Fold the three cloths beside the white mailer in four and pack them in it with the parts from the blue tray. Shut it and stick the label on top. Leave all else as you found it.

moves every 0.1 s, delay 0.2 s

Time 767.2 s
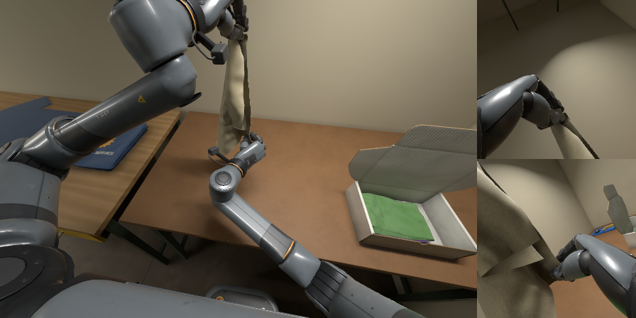C549 R508601366493526596596475514000t517540625i524553625m506550626r487548621e550618259 L500521366541558571471582450000t516466624i524451624m506448627r487452621e400564302 E509549

hold
hold
hold
hold
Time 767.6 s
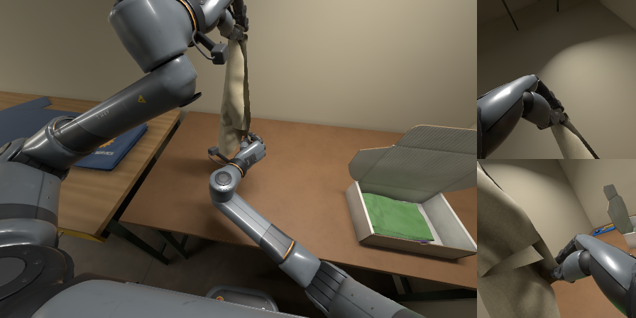C549 R508601366493526596596475514000t516540625i524552625m506550626r487548621e550618259 L500521366541558571471582450000t516466624i524451624m506448627r487452621e400564302 E509549

hold
hold
hold
hold
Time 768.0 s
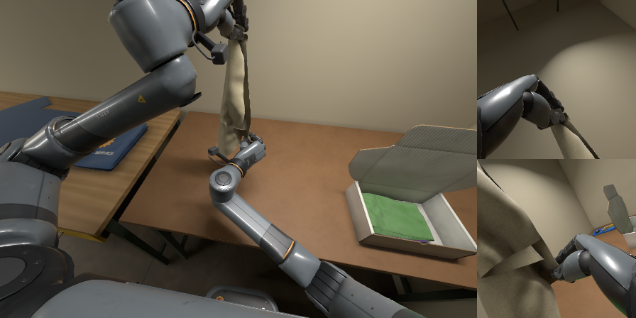C549 R508601366493526596596475514000t516540625i524552625m506550626r487548621e550618259 L500521366541558571471582450000t516466624i524451624m506448627r487452621e400564302 E509549

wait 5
R507498499499499496500 L496502500500501500500
R515497497498498492500 L491505501
R523496496497497488500 L485508502499501501500
R528495496496496484500 L482511502498501501500
R529495496495495483500e540498496 L481513502
